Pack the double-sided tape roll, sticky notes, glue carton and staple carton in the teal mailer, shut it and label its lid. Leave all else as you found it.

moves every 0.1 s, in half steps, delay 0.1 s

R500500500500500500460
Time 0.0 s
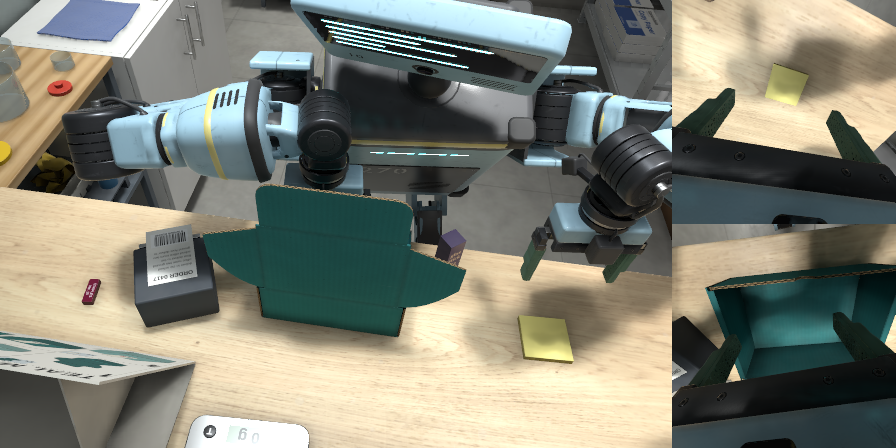C549 R497663384500600500600500497110e421621389 L585655358501600500600499498110e655615387

R489496502500506500460 L488506484499506501500
R473492505497516500460 L471514459494516502500
R454488509496524498460 L456522435491526505500
R443484511496530498466 L447524422488532505500
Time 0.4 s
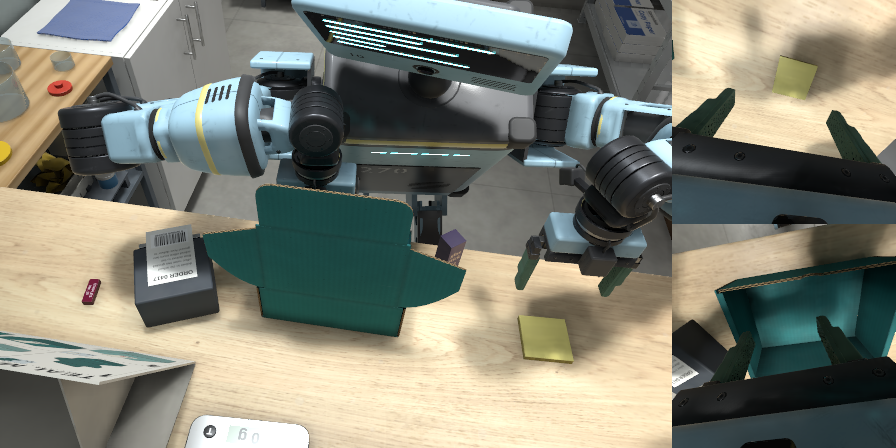C549 R493662384500600499599500489067e419621392 L581657352499600498600501490110e653616384

R440482511496532498500 L444526416487534506500e453516459
R440482511494534500500 L443528414487534506500e450514462
R440484511494534500500 L444528416487534506500e451520463
R440484511495534497500 L443528417487534506500e451522466
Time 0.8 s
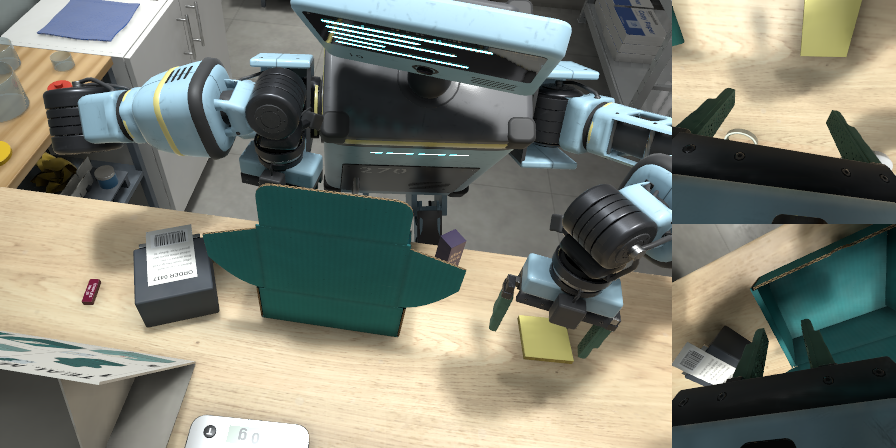C549 R480658387500600495594498466041e409623404 L569663334493599491594503466110e643619376

R440482511495534497500 L441528416487534506500e447522467
R440482511494534500500 L443528417487534506500
R438482512496534501500 L444526416485534508500
R438484512496534498500 L443526414485534508500
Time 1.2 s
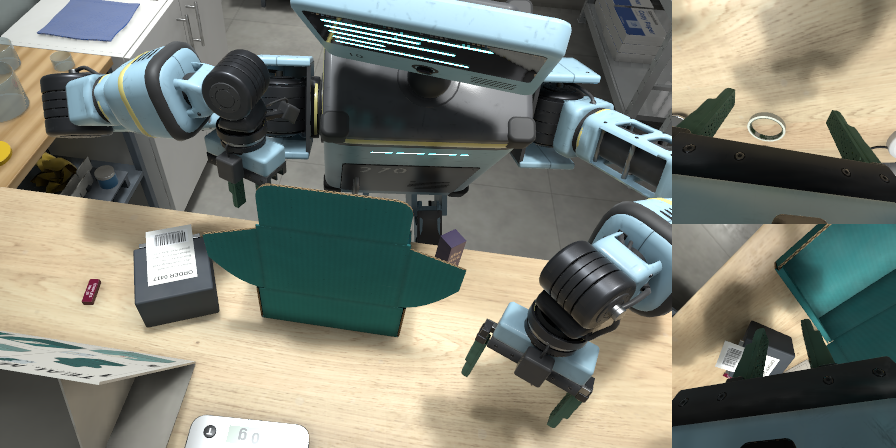C549 R467655389500600491582495443041e401627417 L556669317485598485582504443110e631624368

R438484512496534498500 L441528416487536506500
R438482512494534500500 L440528417487536506500
R447484510494528500500 L448524423488530508500
R456488507496522498500 L457520437490524506500
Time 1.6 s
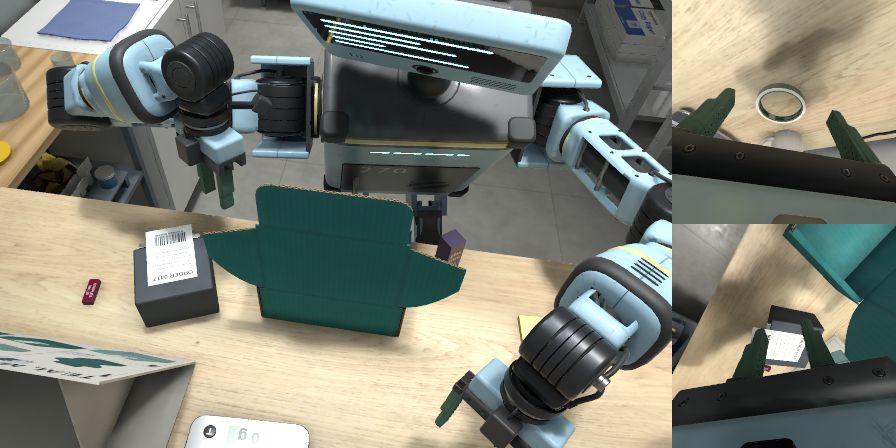C549 R454651391499599487565491425041e396633429 L544674299476595482564502423110e616632362

R471492504499516499500 L471512459493516504500
R489496502 L487506482
hold
hold
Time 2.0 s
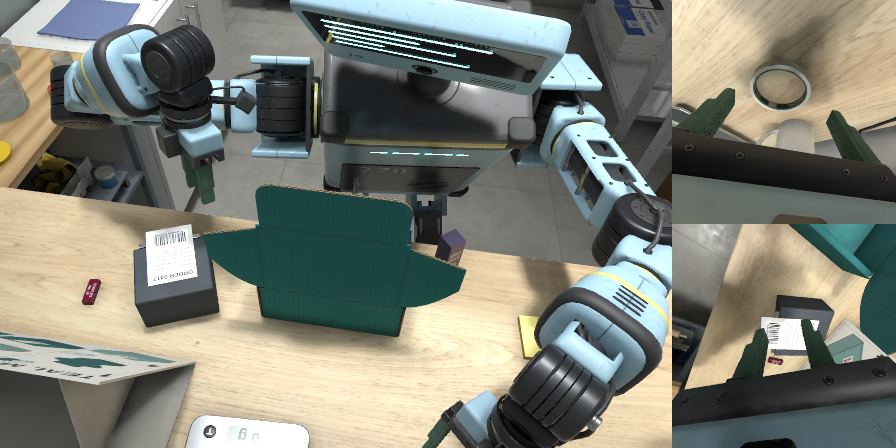C549 R449650392499599486558490419041e395636434 L538677292472594481556500417110e605636360

L500502500
L489518496e493502501
L481536493500500500495
L478542493
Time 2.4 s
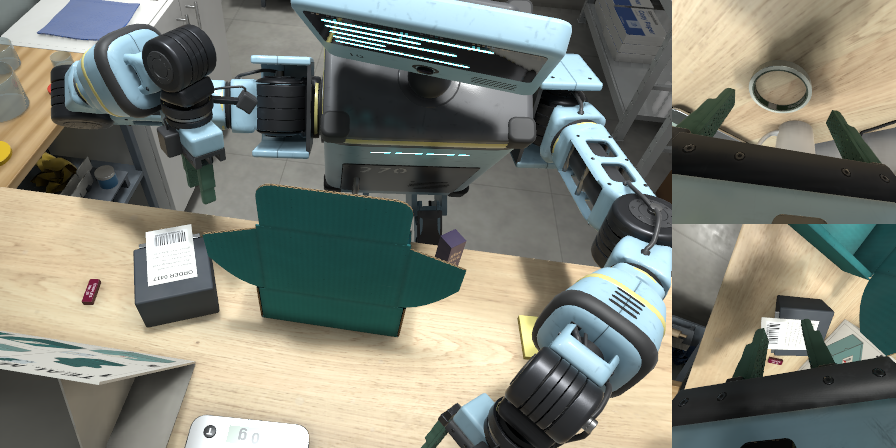C549 R449650392498599486558490419041e395636434 L537679292471594481556500417110e605636360

L481542493
L486538494
L490532495
L495520497
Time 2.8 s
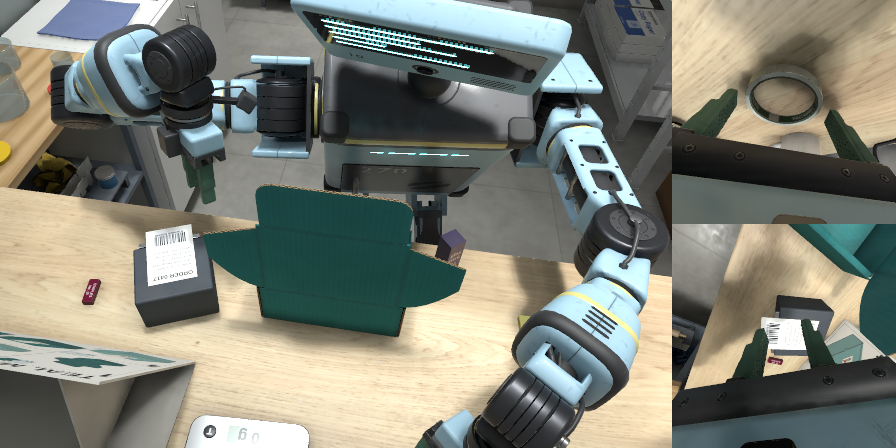C549 R449650392498599486558490419041e395636434 L533688290471594481556500417105e600640360

hold
hold
L500500500500500500473
hold
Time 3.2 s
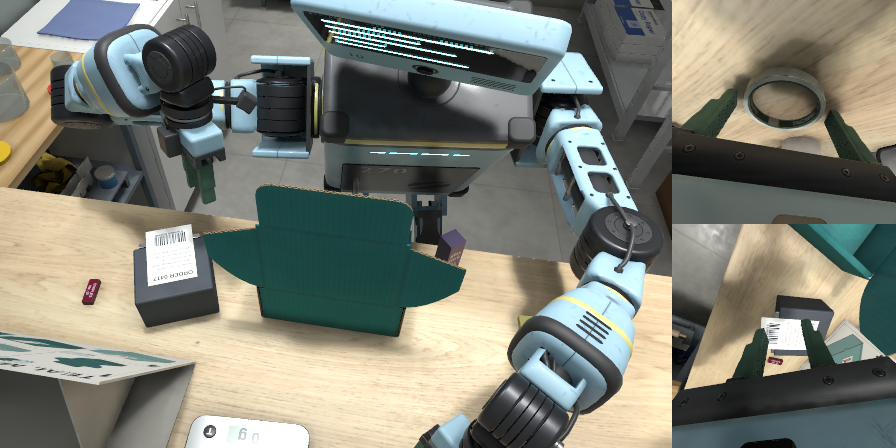C549 R449650392498599486558490419041e395636434 L533689290471594481556500417105e599642360

hold
hold
hold
hold
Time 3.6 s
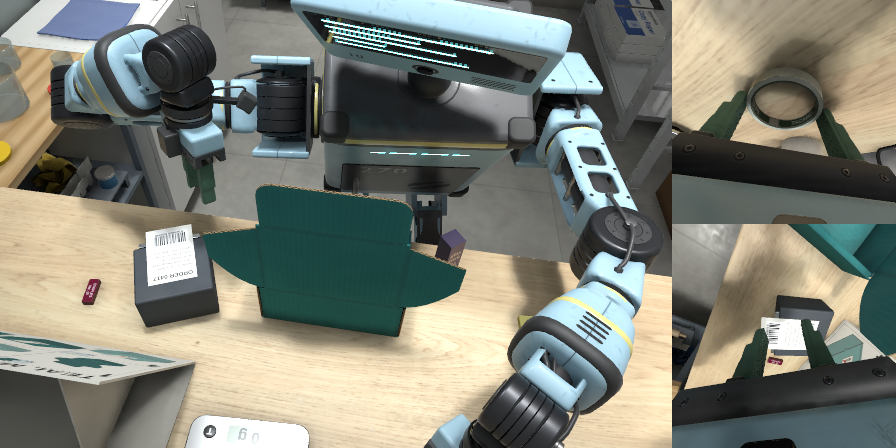C549 R449650392498599486558490419041e395636434 L533689290471594481556500417083e599642360

hold
L507468505
L516438515
L526432541500504500500e563456505
Re500498503 L534450569500508500500
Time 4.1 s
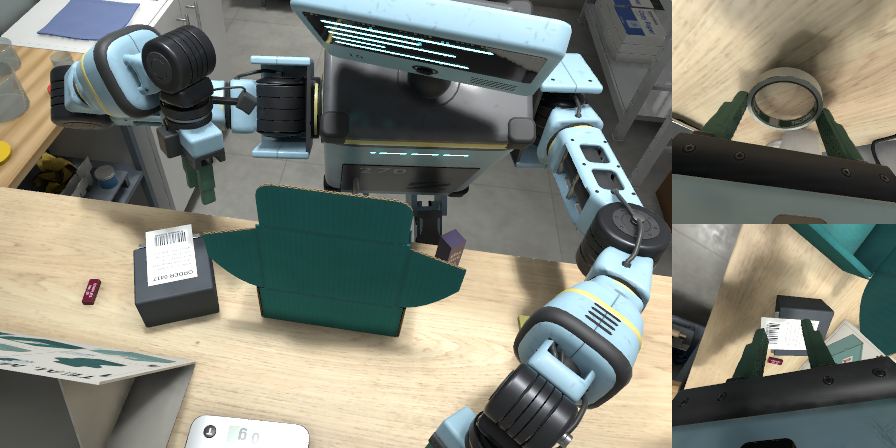C549 R449650392498599486558490419041e395636434 L535683291472594481556500417082e602639360

L540464587500508500500
L542470596501510501500
L543478603503510500500
L543478603501510499500
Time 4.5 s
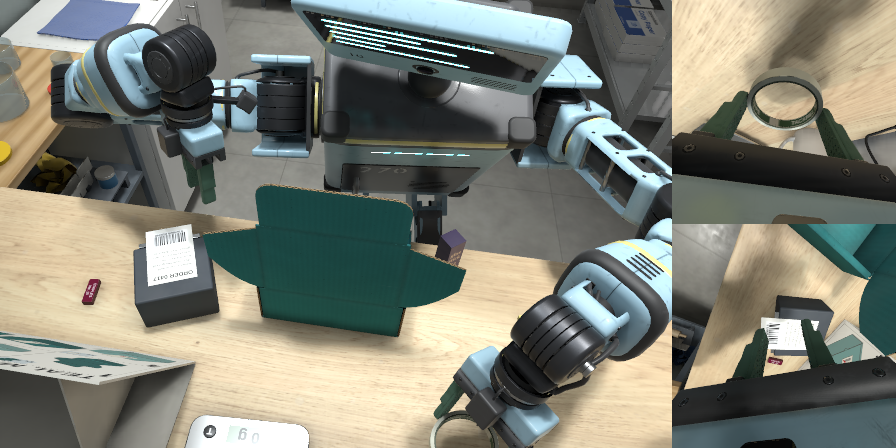C549 R449649392498599486558490419041e395636434 L542675306471594481553499415082e622632363

L543478603500510500500e582486535
L543478603501512501500e577484539
L543480603503512500500
L543480603501510499500
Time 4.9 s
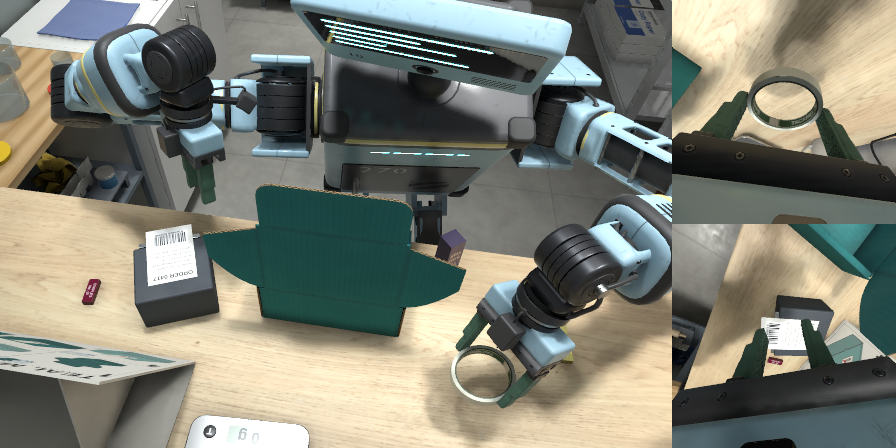C549 R449650392498599486558490419041e395635434 L552670330469594483545499411082e640629371

L543478603501510499500
L538478603503512500500
L518478604503514500500e535482533
L491478604503514500500
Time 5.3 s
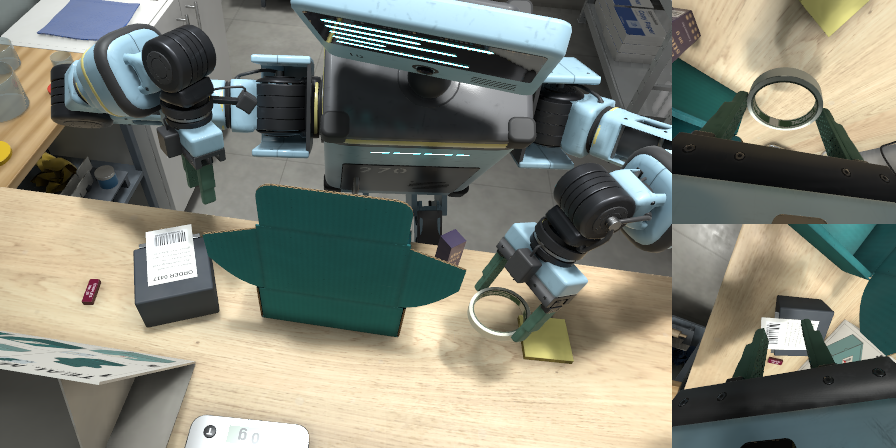C549 R449650392498599486558490419041e395636434 L561665352468594486538499408082e653628379

L450482585501514499500
L414490560500514500500
L393496536501514501500e405468450
L387498520501512501500e394472453
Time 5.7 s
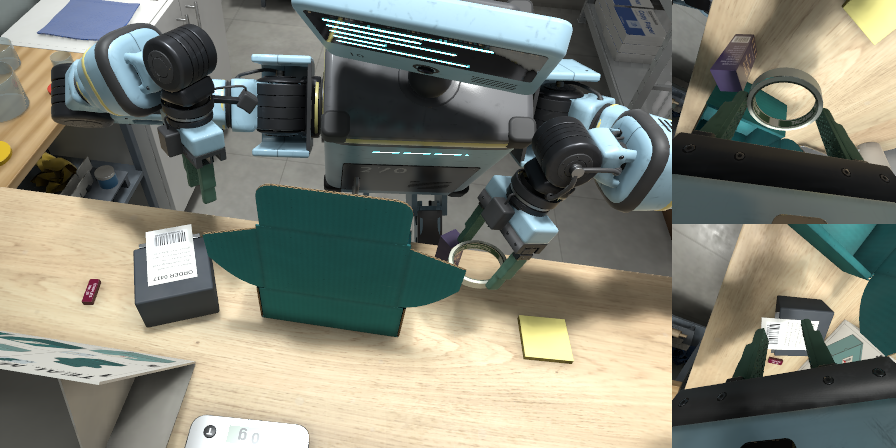C549 R449649392498599486558490419041e395635434 L556662369468594489530499405082e648622377

L386498513501510501500e389476459
L387498512499510501500
L386498510499510501500
L386498510500510503500
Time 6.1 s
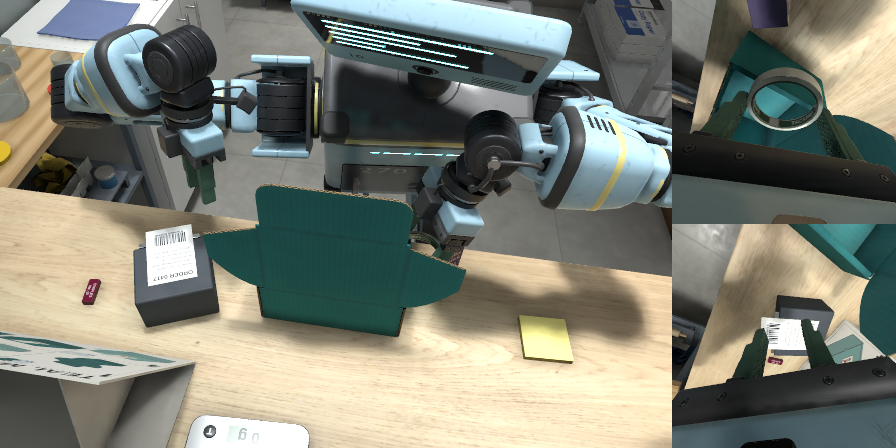C549 R449650392498599486558490419041e395636434 L529662374467594493521500402082e624617368

L387500512501510501500e391490492
L389500510500510500500
L402498510499508501500
L422498508499508501500
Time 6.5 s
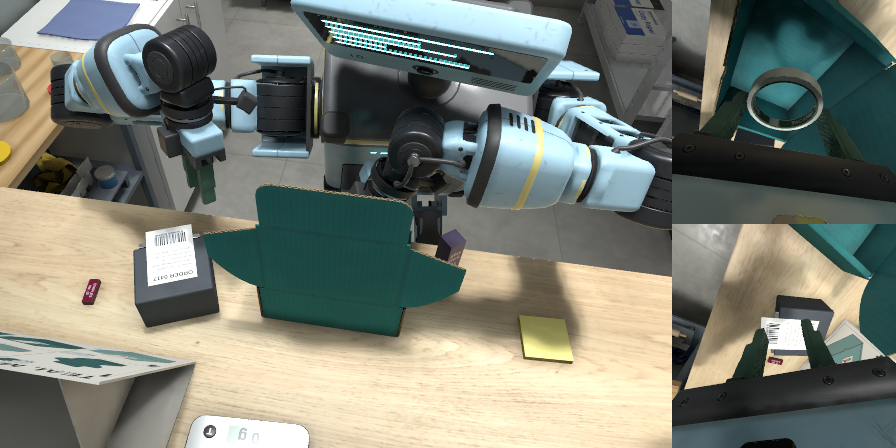C549 R449650392498599486558490419041e395635434 L505662376467594496513500401082e600615366

L454498503
L482500500
hold
hold
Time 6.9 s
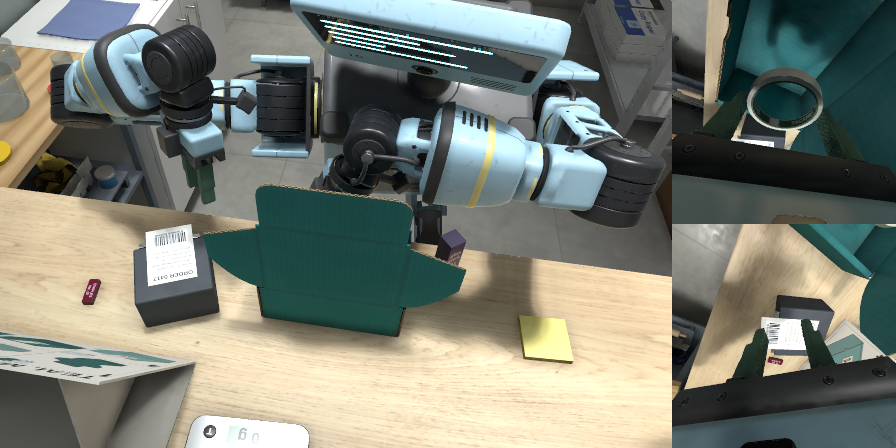C549 R449650392498599486558490419041e395636434 L494661378466594496510500400082e589616367

L507530505
L512562508e512522489
L510582502e509532486
L504586496e504538486
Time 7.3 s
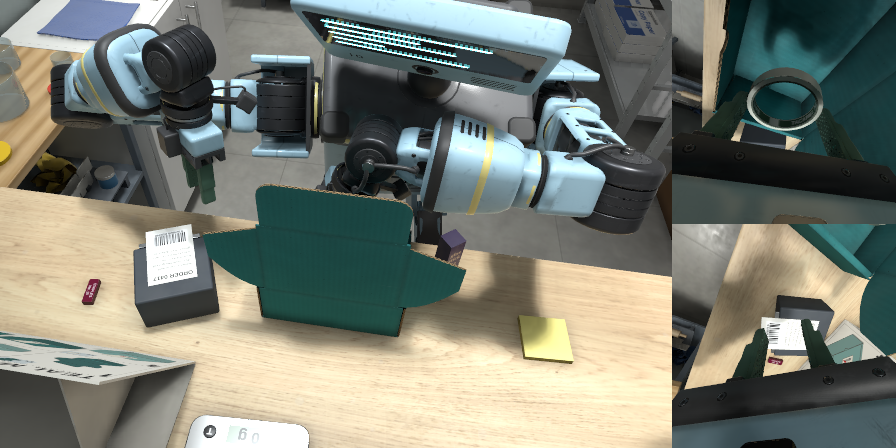C549 R449650392498599486558490419041e395636434 L495666378466594496510500400082e590618366

L499578496e498536489
L499564496e498530491
L500548497e498522494
L500538500
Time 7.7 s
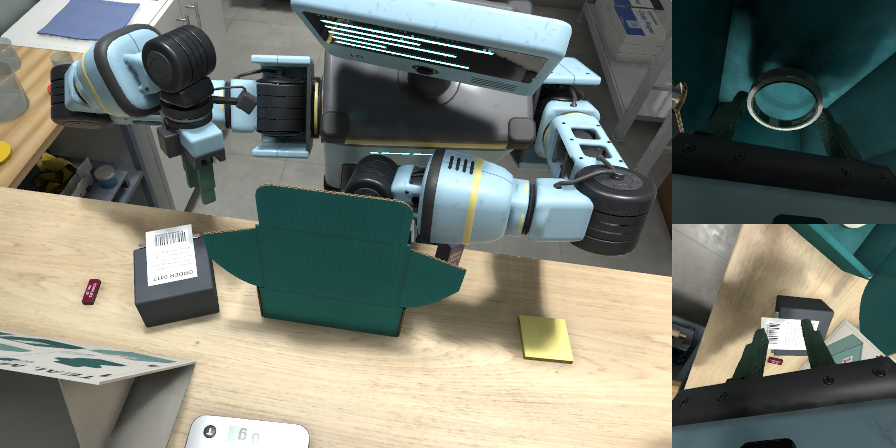C549 R449650392498599486558490419041e395636434 L495684378466594496510500400082e590625363

L500520500
hold
hold
L500500500500500500517
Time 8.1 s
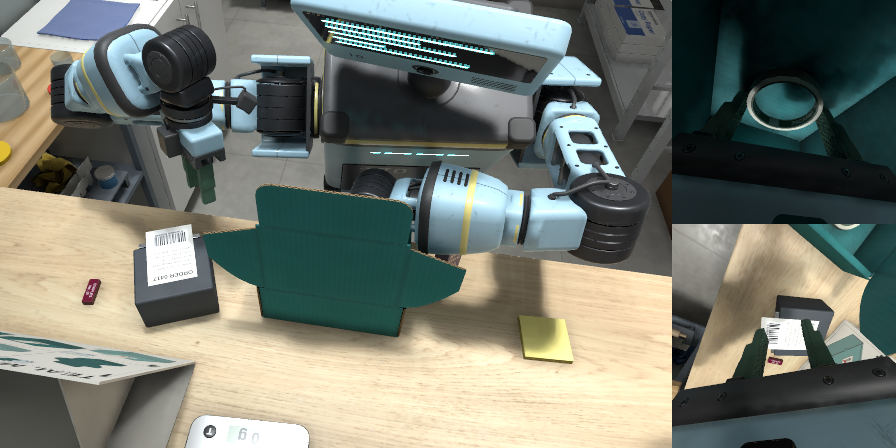C549 R449650392498599486558490419041e395636434 L495689378466594497510500400082e590628363

hold
hold
hold
L500482500
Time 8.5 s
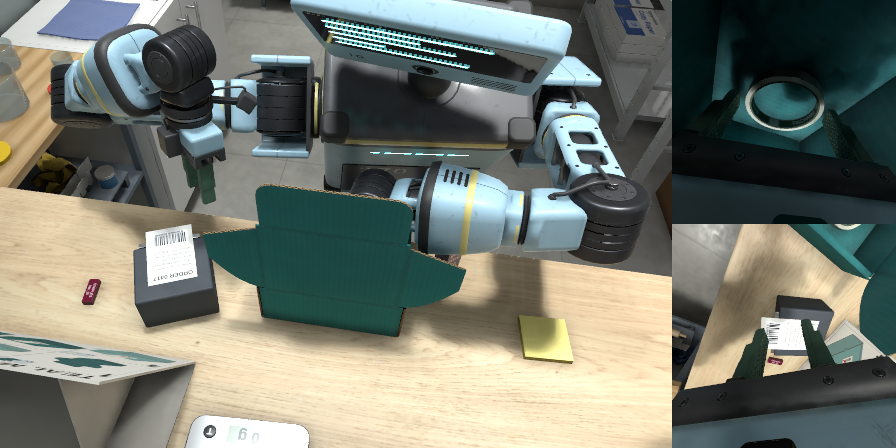C549 R449650392498599486558490419041e395636434 L495689378466594497510500400099e590628363

L500450500
L500420500
L500400500e503448516
L500400500
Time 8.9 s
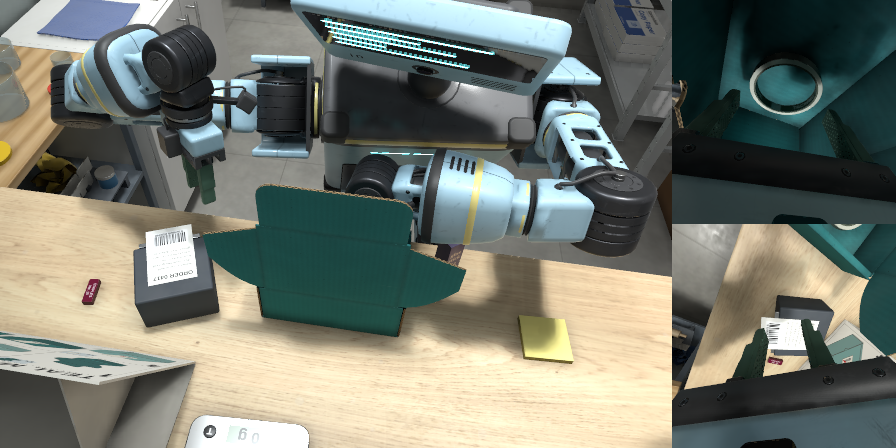C549 R449650392498599486558490419041e395636434 L495680377466594496510500400099e591624364

L500414500
L500444500
L500476500
hold
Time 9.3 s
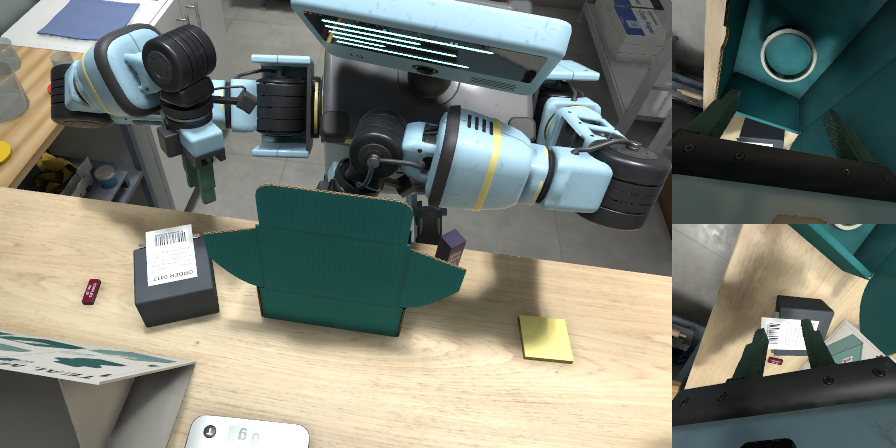C549 R449650392498599486558490419041e395636434 L495662377466594496510500400099e591616367

hold
hold
hold
B493498497
B481493493
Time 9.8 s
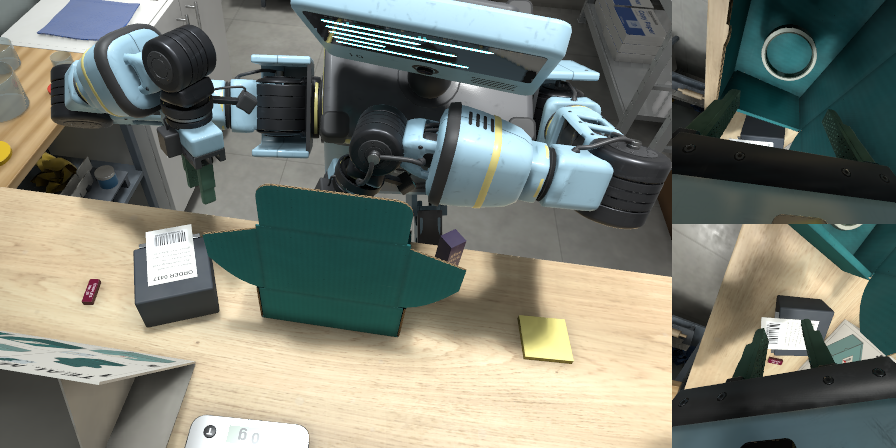C549 R449650392498599486558490419041e395636434 L495662378466594497510500400099e591615367

B468489489
B457485485
B448483481
B443481479
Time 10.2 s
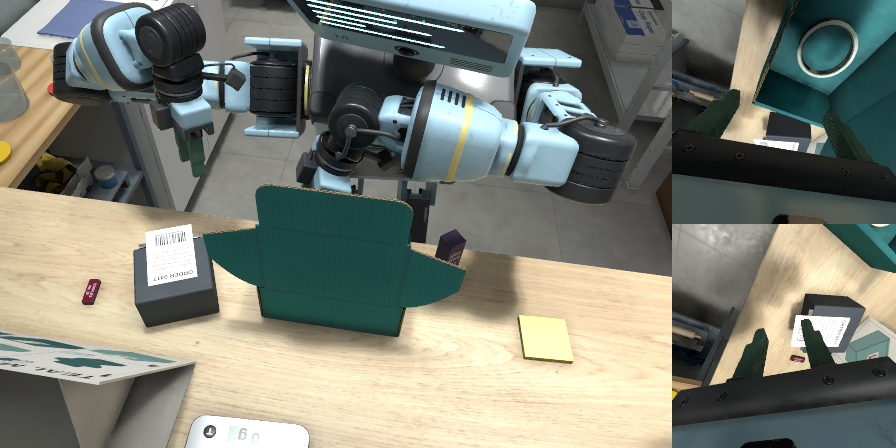C549 R442650411498599487555490417041e390635451 L488662394466594498506500400099e584616377

B441480479
B442481479
B448483481
B457485484
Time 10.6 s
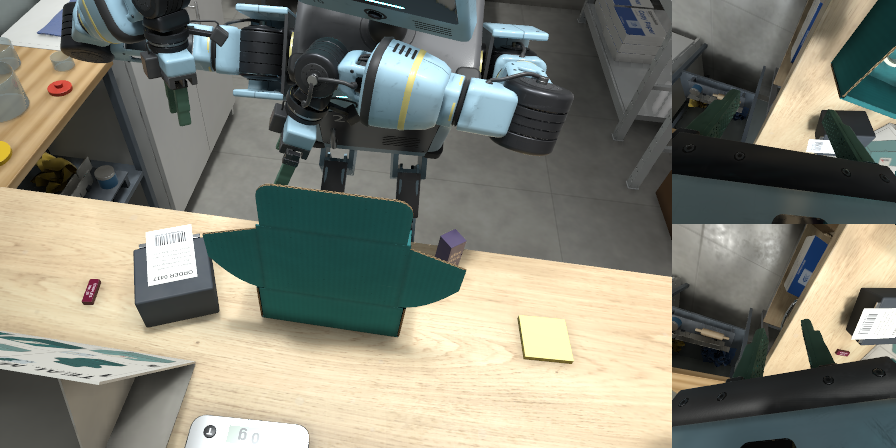C549 R431650443497599486550490414041e382636486 L476661424466594500500500400099e571616400

B467489488
B479493492
hold
hold
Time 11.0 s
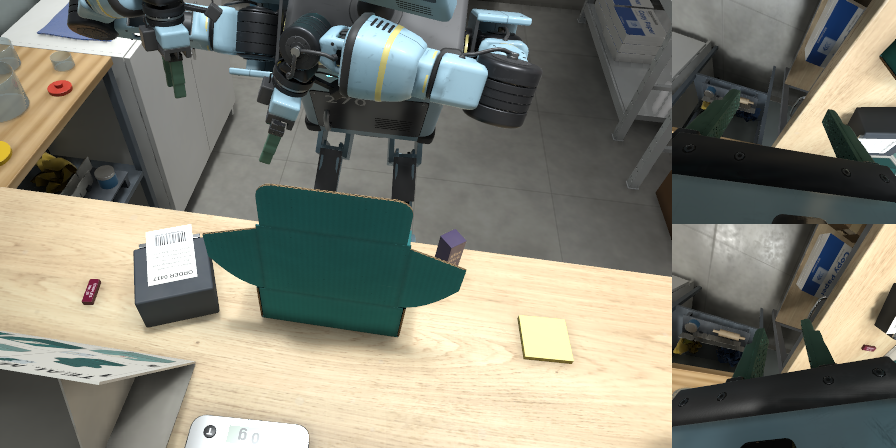C549 R427649460497599486547489412041e379636507 L471661439466594501497499400099e564615414

hold
hold
hold
hold
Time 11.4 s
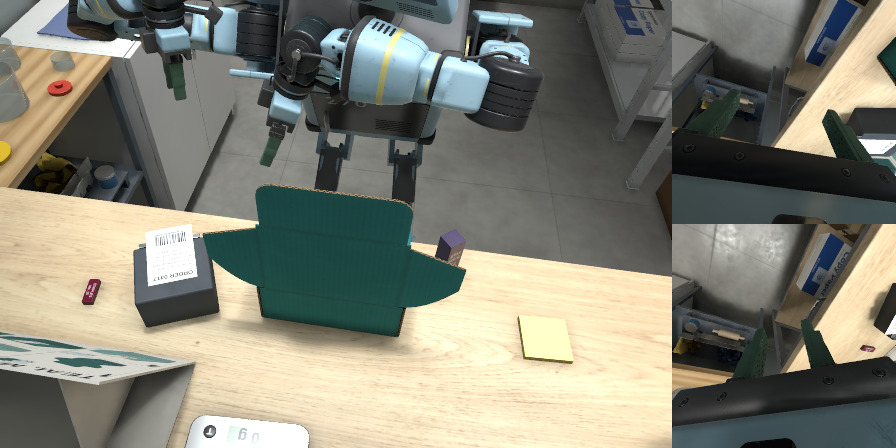C549 R427650458497599487547490412041e379636507 L471662437466594501497500400099e564616414

hold
L504500496500498500507
L528498480501490499500
L555494459503482497500
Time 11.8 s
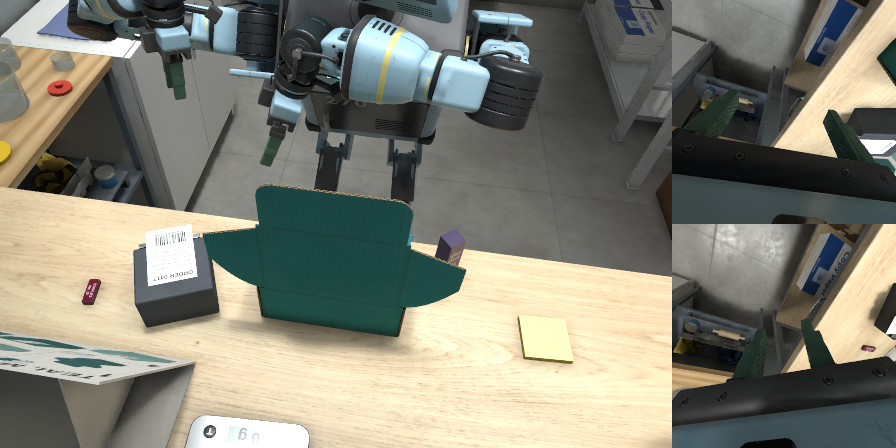C549 R427650458497599487547490412041e378636507 L471662437466594501497500400101e564615414

L577492442506476495500
L589492434505472493500e586494491
L592492432505468493500e588490497
L592490432505468493500
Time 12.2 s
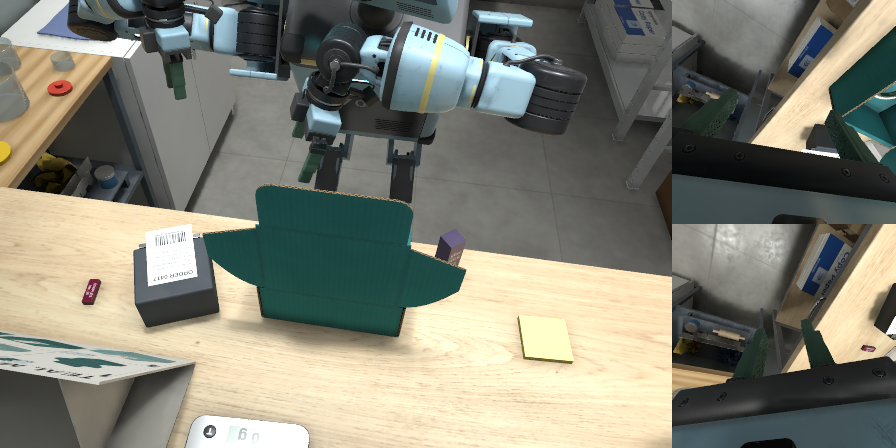C549 R427650458497599487547490412041e378636507 L488660424470595497517503401106e579615412

L593490433507468493500
L593492433507468493500
L593490431506468492500e574500512
L593490431506466492500e570498516
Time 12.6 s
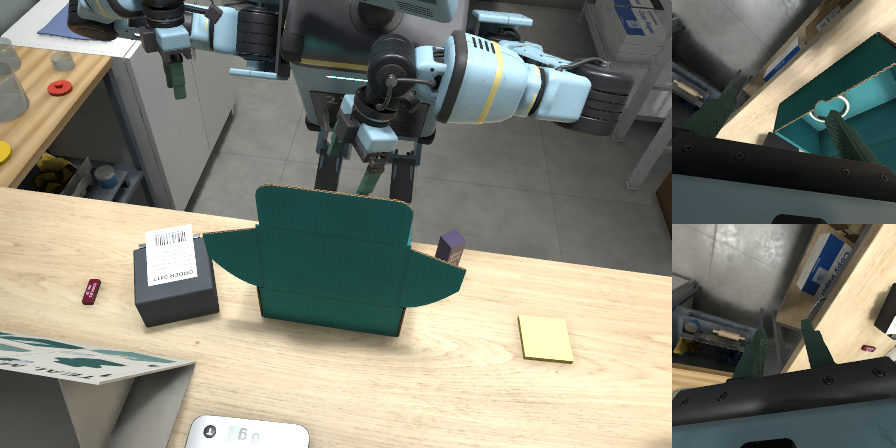C549 R427650458497599487547490412041e378635507 L508658410475597495540506409106e597616412

L593490433505466493500e566502517
L593492433505468493500e560506516
L593490433505468493500e551506516
L593490433506468492500e547504517
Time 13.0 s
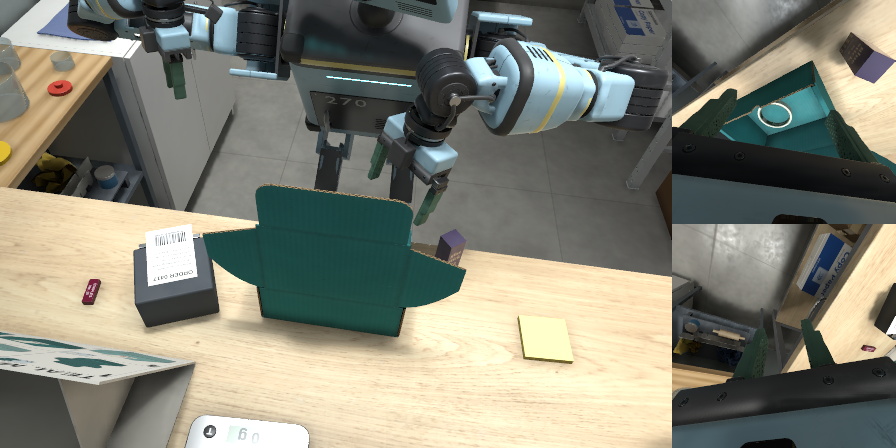C549 R427650458497599487547490412041e378636507 L528655395481598494562507422106e612617415

L592492435506468492500e542504517
L592492435505468493500e536502516
L593498433505468493500
L593504433505468493500
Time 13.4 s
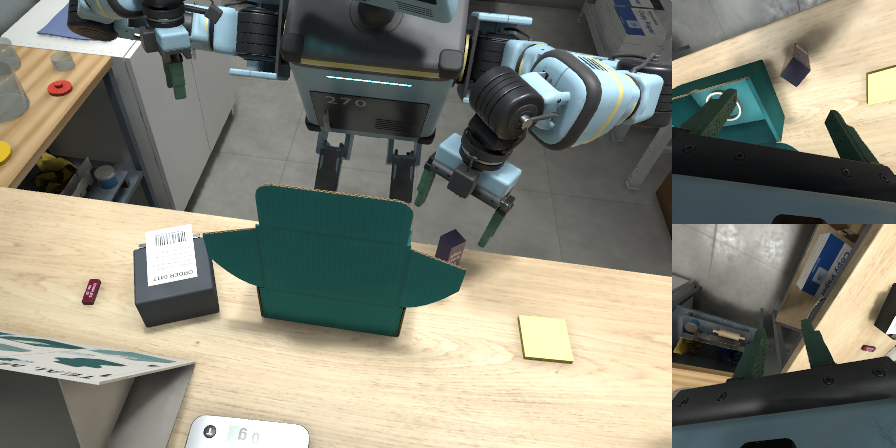C549 R427650458497599487547490412041e378636507 L546654382486599494577507437106e621618419

L590518433506466492500
L587530436506466492500
L583544440505468493500e515518502
L580556442505468493500e514522501
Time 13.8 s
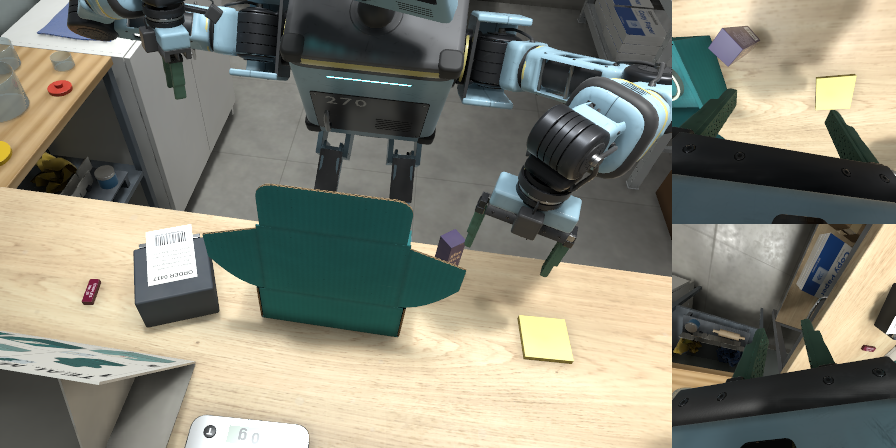C549 R427650458497599487547490412041e378636507 L567658366493600496592505460106e626621420

L575566446505468493500e507522496
L570570449505468493500
L559562458503472495500
L544548469502480496500
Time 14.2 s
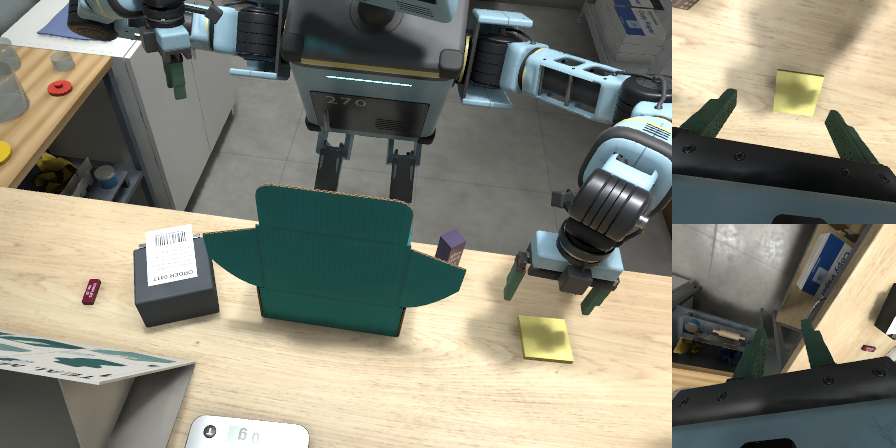C549 R427650458497599487547490412041e378635507 L583672355498600499599502483106e628626419

L525526483500490497500
hold
hold
L500498500500500500500
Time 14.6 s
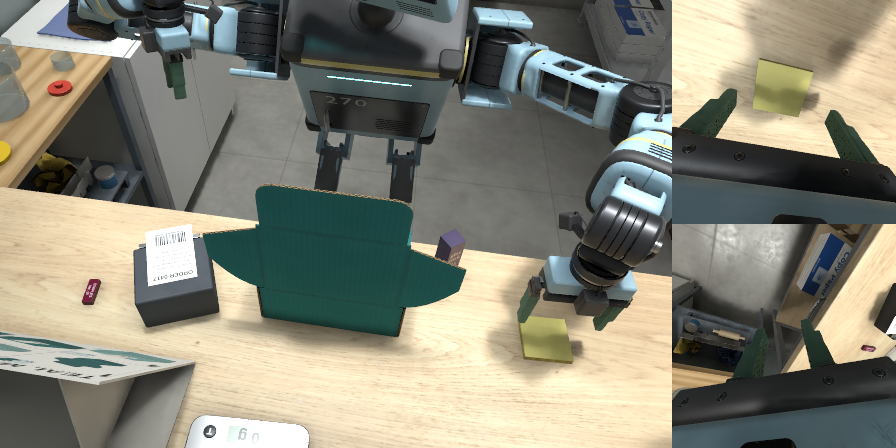C549 R427650458497599487547490412041e378635507 L587677352500600500599500490106e628629418

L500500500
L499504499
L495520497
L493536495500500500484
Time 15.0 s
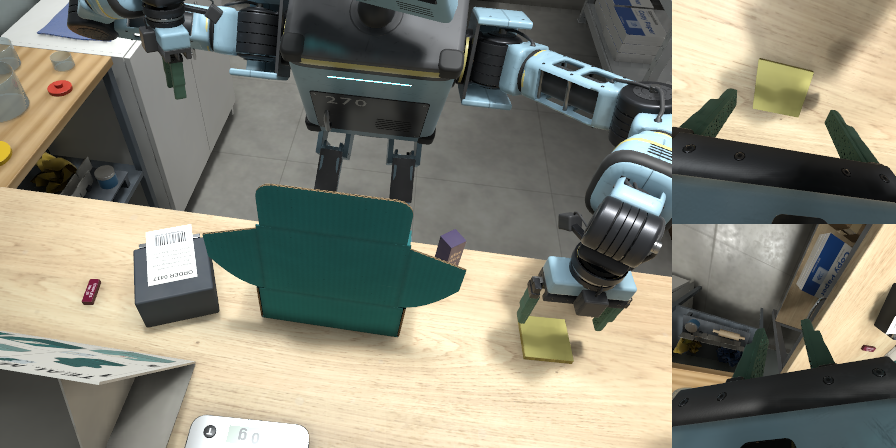C549 R427650458497599487547490412041e378635507 L587677352500600500599500490106e628630418

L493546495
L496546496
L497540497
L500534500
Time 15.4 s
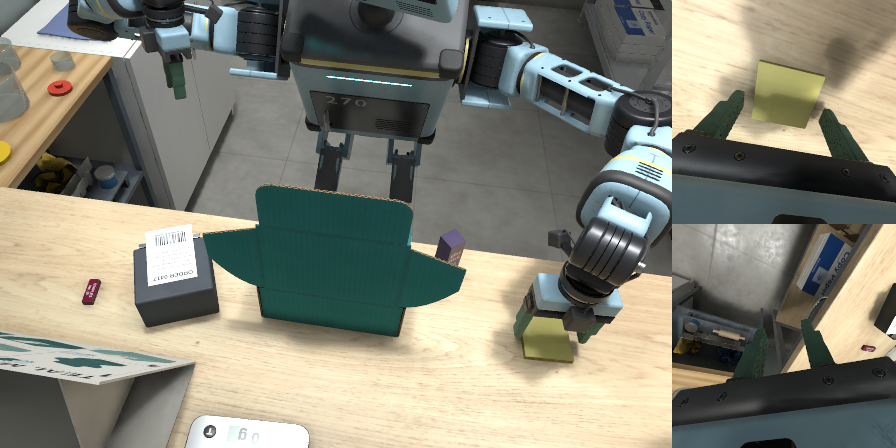C549 R427650458497599487547490412041e378635507 L586687351500600500599500490090e627633417

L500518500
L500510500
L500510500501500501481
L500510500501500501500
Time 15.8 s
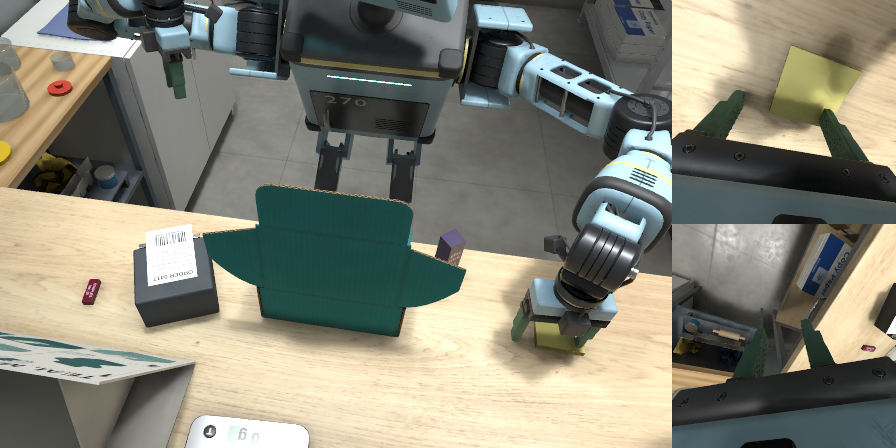C549 R427650458497599487547490412041e378635507 L586689351501600500599499490090e627635417

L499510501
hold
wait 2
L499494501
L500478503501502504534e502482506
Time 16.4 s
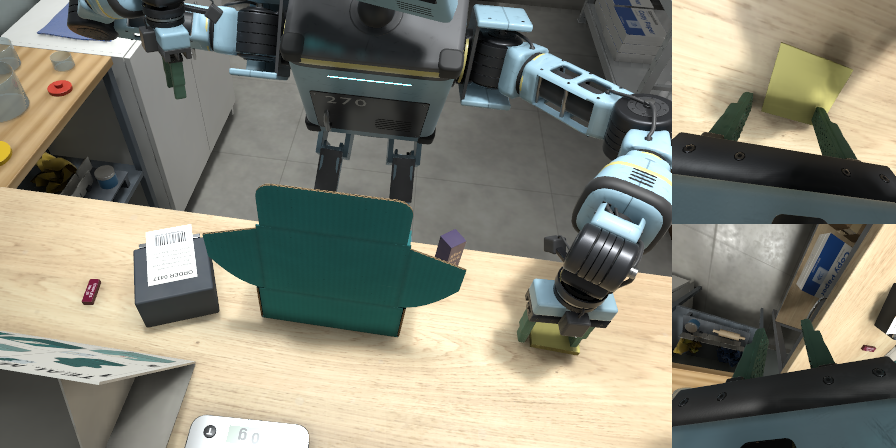C549 R427650458497599487547490412041e378635507 L586689351501600500599499490072e627635417

L508468509500506503500e511482509
L517470517500510500500e519490512
L522480518500512500500e523490517
L522490518500512500500e524494518
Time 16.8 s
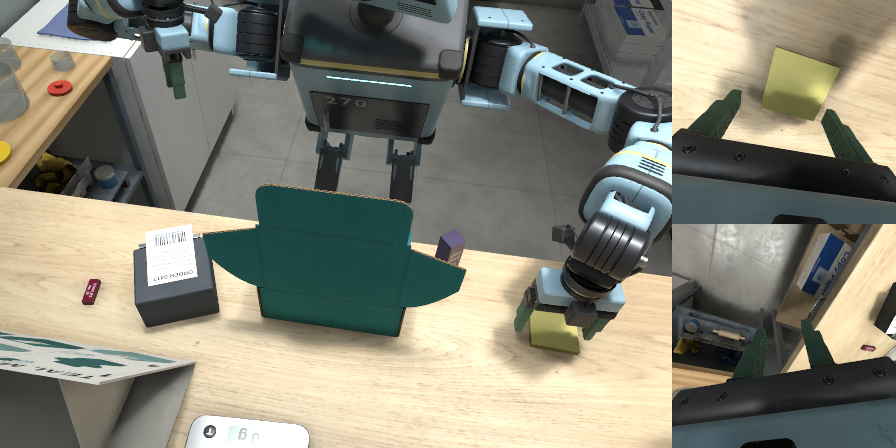C549 R427649458497599487547490412041e378635507 L588684353500600500599500486104e629632419

L513494512500508500500e516498512
Le504500502
hold
hold
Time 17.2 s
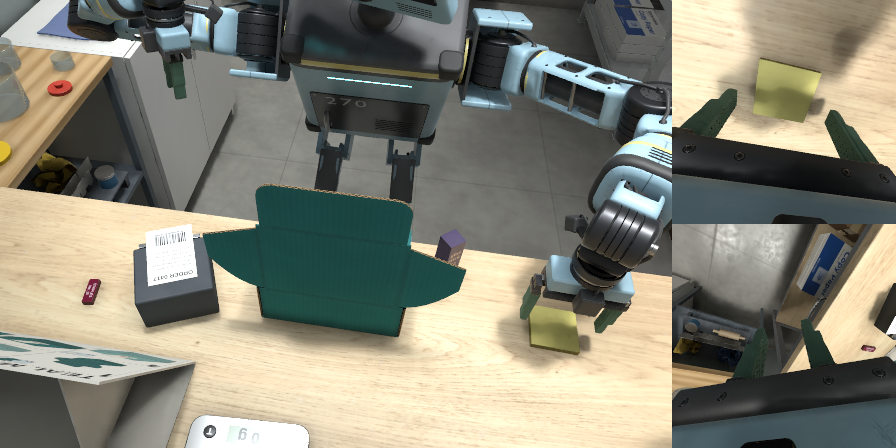C549 R427649458496599487547490412041e378636507 L591682355500600500598500480106e633632421

L500502500
hold
L499508501500500500484
L500526503
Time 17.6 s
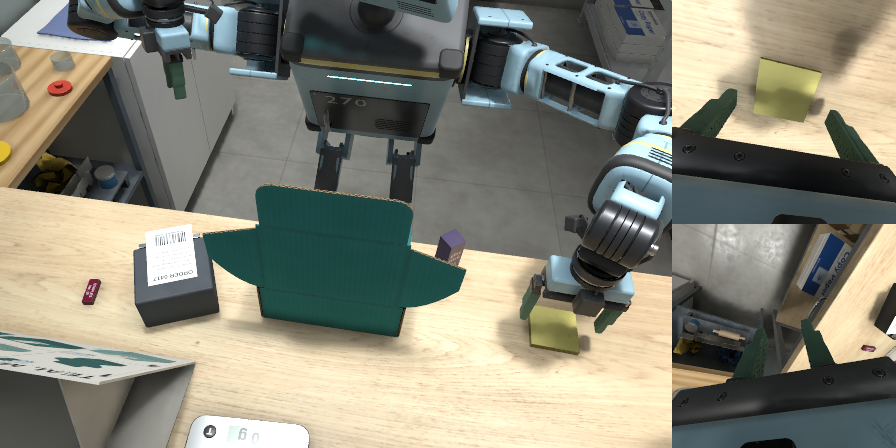C549 R427650458497599487547490412041e378635507 L591682355500600500598500480106e632632421

L501538501
L503538500
L500528500
L499514501
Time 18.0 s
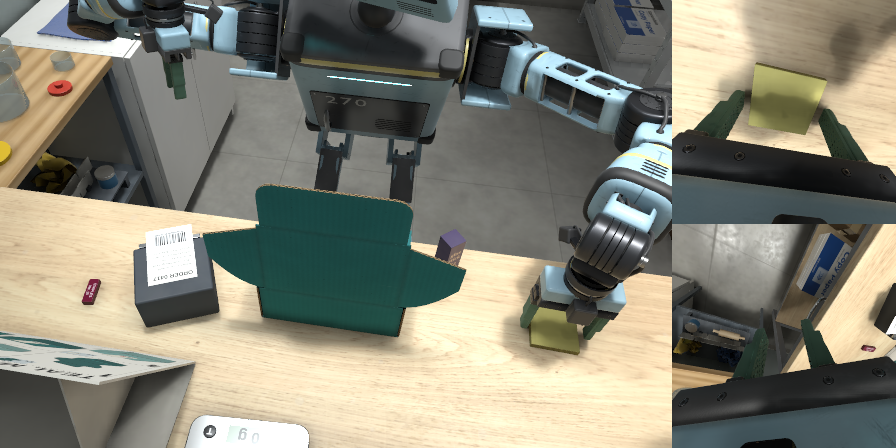C549 R427650458497599487547490412041e378635507 L591690355500600500598500480090e633635421

hold
hold
L501500499500500500481
hold
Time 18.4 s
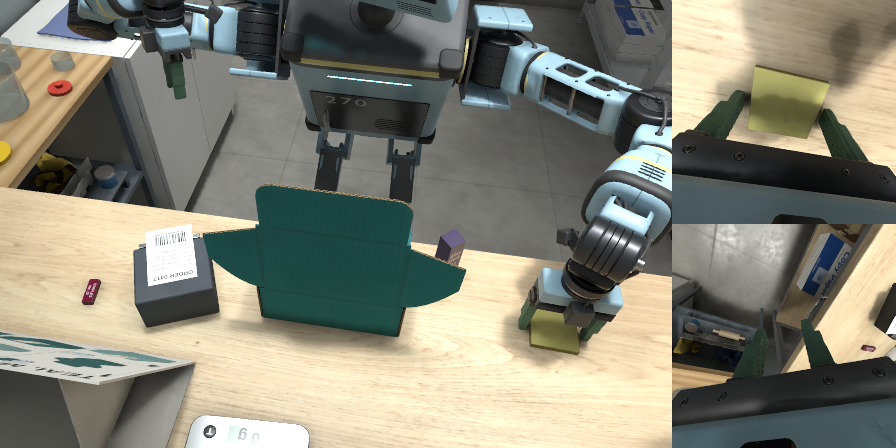C549 R427650458497599487547490412041e378635507 L591691356500600500598500480090e633635421

L500500500
hold
hold
hold
L499466501
